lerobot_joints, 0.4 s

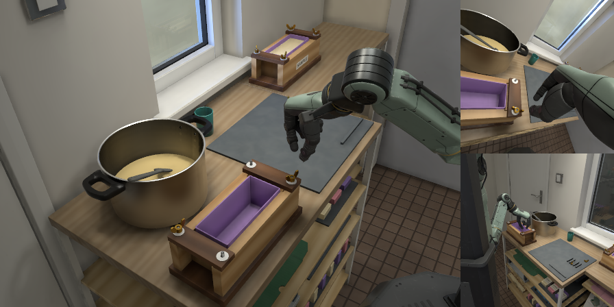R joints 5 2 126 -41 -108 54, 470 -163 177, 3 -6 -100, 18 -98 7, 5, tips 19 39 148, 21 73 150, 8 53 90, -13 49 79. Torso joints 682. Base. Camera 757 498 703, -17 -78 -60, -97 24 -4
{"j1.pos": 5.4, "j2.pos": 1.6, "j3.pos": 125.8, "j4.pos": -41.0, "j5.pos": -108.0, "j6.pos": 54.4, "grip.pos": 4, "thumb_x.pos": 19.1, "thumb_y.pos": 38.9, "thumb_z.pos": 148.4, "index_x.pos": 21.3, "index_y.pos": 72.7, "index_z.pos": 150.2, "middle_x.pos": 8.2, "middle_y.pos": 52.5, "middle_z.pos": 89.5, "ring_x.pos": -13.4, "ring_y.pos": 48.7, "ring_z.pos": 79.3, "t1.pos": 682.2, "forward.pos": 0.0, "left.pos": 0.0, "turn_left.pos": 0.0}

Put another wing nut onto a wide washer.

{"j1.pos": 17.1, "j2.pos": 2.2, "j3.pos": 126.2, "j4.pos": -41.4, "j5.pos": -109.6, "j6.pos": 54.3, "grip.pos": 4, "thumb_x.pos": 19.0, "thumb_y.pos": 39.0, "thumb_z.pos": 148.4, "index_x.pos": 21.3, "index_y.pos": 72.7, "index_z.pos": 149.5, "middle_x.pos": 8.2, "middle_y.pos": 52.5, "middle_z.pos": 89.6, "ring_x.pos": -13.4, "ring_y.pos": 48.7, "ring_z.pos": 79.1, "t1.pos": 682.2, "forward.pos": 0.0, "left.pos": 0.0, "turn_left.pos": 0.0}
